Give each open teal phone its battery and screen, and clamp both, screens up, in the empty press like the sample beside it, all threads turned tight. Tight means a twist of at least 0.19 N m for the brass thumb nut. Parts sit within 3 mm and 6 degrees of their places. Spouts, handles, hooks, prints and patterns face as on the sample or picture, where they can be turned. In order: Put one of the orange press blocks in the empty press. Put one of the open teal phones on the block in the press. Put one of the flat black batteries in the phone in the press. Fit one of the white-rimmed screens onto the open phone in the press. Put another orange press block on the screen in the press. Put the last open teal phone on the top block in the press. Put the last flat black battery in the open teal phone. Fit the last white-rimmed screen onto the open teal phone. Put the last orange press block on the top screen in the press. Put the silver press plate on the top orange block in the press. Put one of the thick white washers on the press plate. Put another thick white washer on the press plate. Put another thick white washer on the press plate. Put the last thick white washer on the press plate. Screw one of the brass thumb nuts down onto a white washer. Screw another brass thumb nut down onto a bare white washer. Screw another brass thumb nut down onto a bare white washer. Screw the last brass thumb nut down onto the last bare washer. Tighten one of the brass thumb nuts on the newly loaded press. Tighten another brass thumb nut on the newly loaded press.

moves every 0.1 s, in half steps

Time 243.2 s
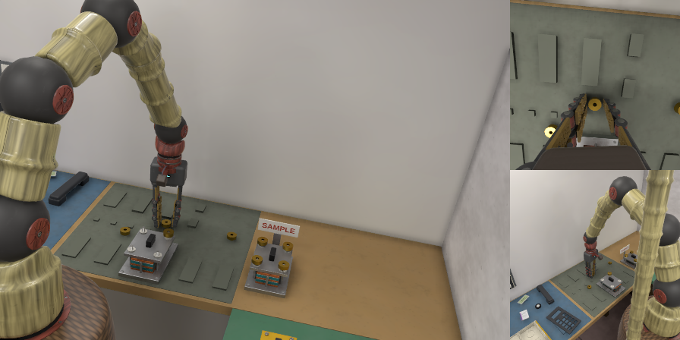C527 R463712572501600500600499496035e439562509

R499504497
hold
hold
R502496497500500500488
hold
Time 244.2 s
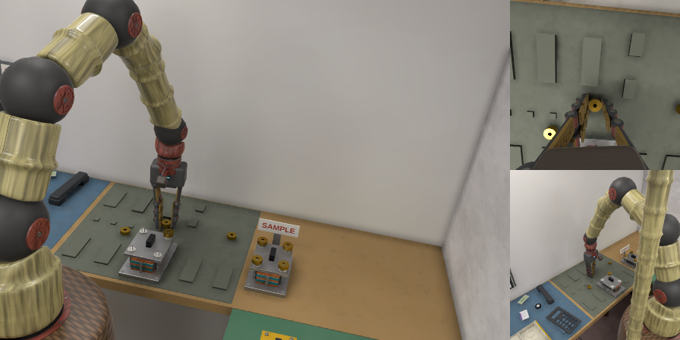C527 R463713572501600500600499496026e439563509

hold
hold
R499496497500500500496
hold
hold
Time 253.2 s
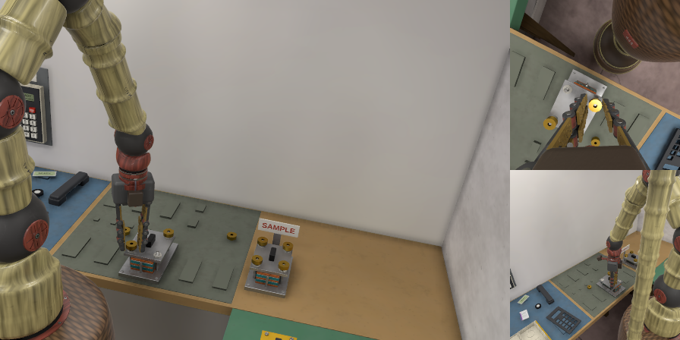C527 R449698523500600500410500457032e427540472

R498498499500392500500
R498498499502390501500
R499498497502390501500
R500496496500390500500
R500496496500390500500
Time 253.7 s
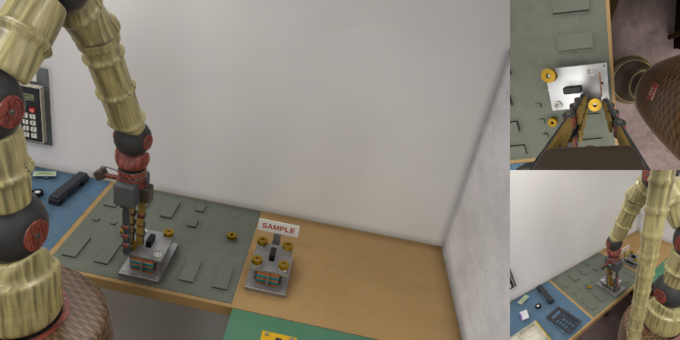C527 R448698523501600500487500401032e427540472

R502498497500392500500
R502498497500392500500
R501498498500390500500
R501496498500390500500
R501496498500390500500
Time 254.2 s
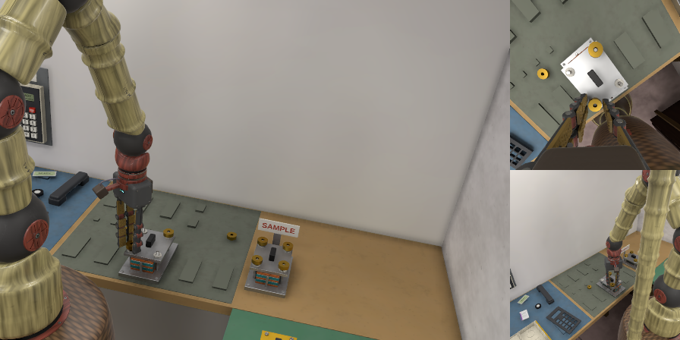C527 R449698523501600500577500436032e427540472

R502496497500390500500
R502498497499390502500
R501498498499390502500
R501498498500390500500
R499496497502390501500
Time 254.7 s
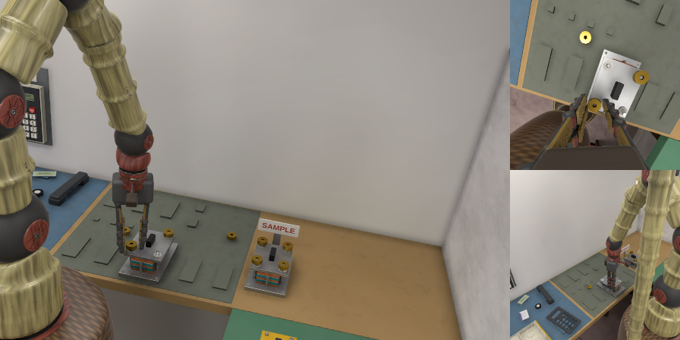C527 R449698523500600500595500530032e427540473

R499496497502390501500
R501496498500390500500
R501498498500390500500
R501498498500390500500
R500498496500392500500
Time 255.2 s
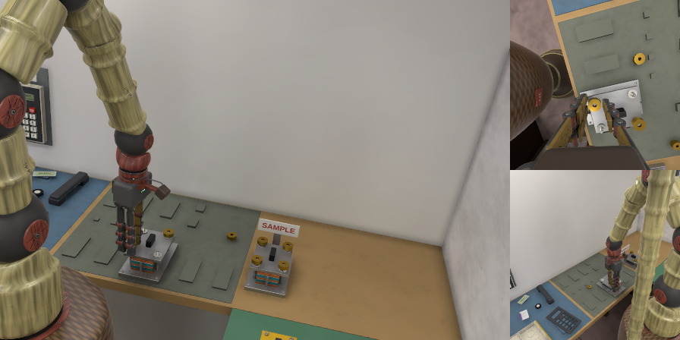C527 R449698523500600500526500597032e427540473

R500498496502392501500
R499496497502390501500
R499496497500390500500
R499496497500394500492
R501498498500412500500
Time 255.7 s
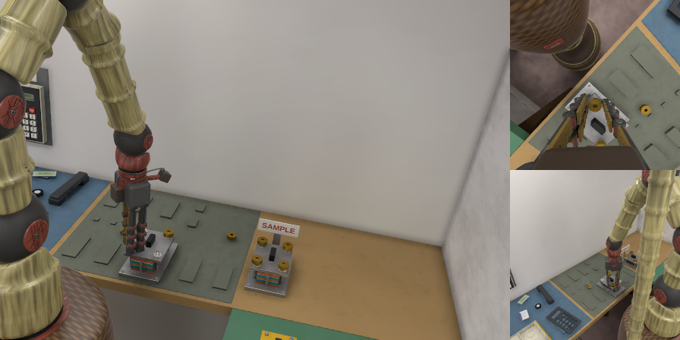C527 R448698523500600500434500576032e427540472

R501498498502436501500
R501498498502466501500
R502496497500488500500
hold
hold
hold
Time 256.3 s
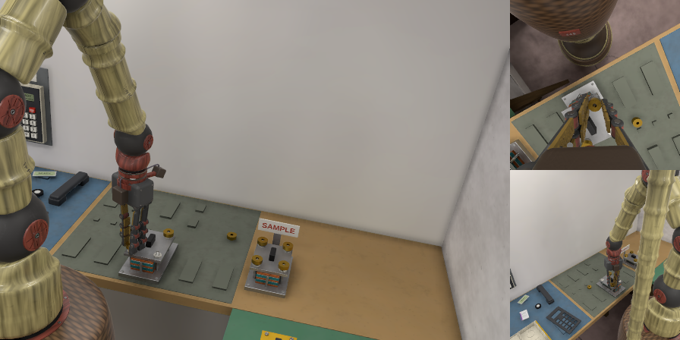C527 R449698523500600500419500559026e427540472

R502496497500500500496
hold
hold
R502496497500524500500
R502496497500550500500
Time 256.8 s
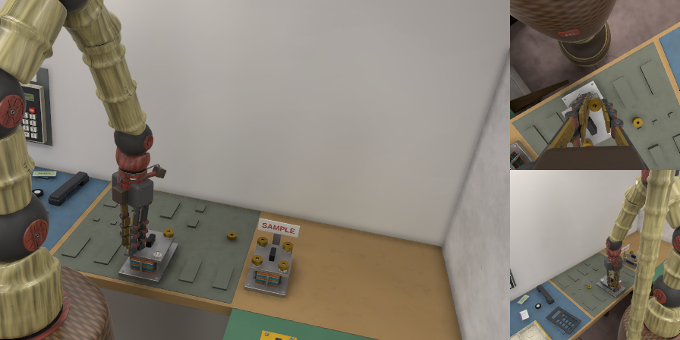C527 R449698523500600500423500564026e427540472

R502496497500578500500
R502496497500598500500
R502496497500610500500
R500496496500612500500
R500496496498612499500
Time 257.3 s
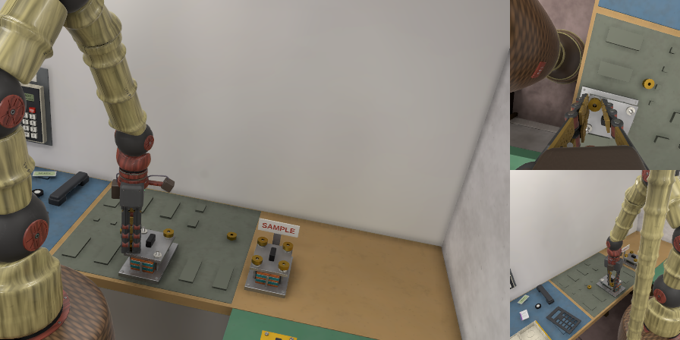C527 R449698523500600501497499600026e427540472

R500496496498612499500
R500496496500612500500
R500496496500610500500
R499496497500610500500
R499496497500610500500
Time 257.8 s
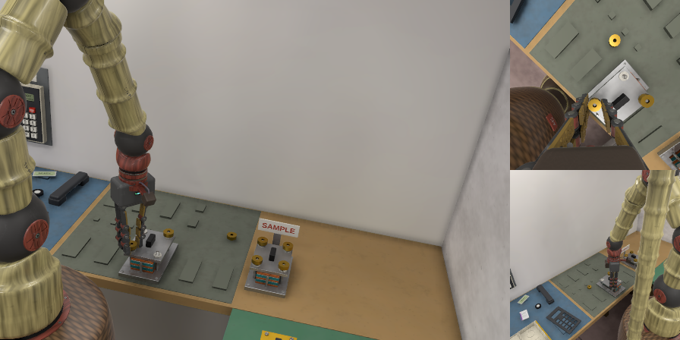C527 R449698523500600501583500555026e427540472

R499496497500610500500
R499496497500610500500
R499496497500610500500
R501496498500610500500
R501498498500610500500
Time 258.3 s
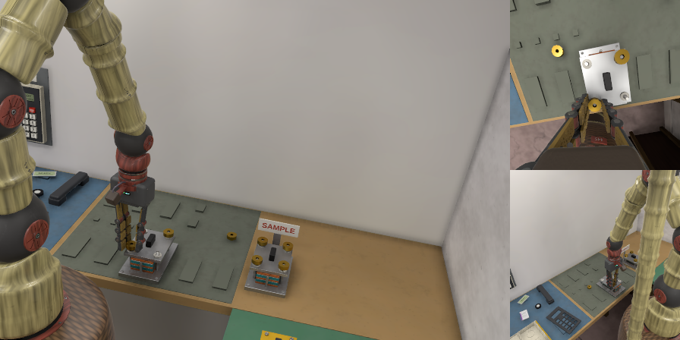C527 R449699523500600500591500459026e427540473

R501498498500610500500
R501498498500610500500
R501498498500610500500
R501498498500608500500
R501498498500608500500
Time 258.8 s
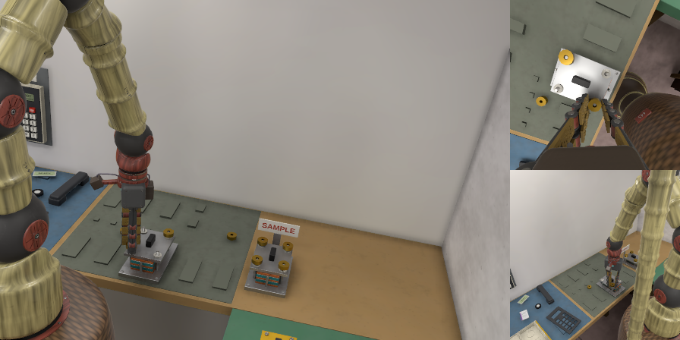C527 R449699523500600500515500401025e427540473

R501498498500610500500
R501498498500610500500
R501498498498610499500
R501498498498610499500
R501498498501610498500
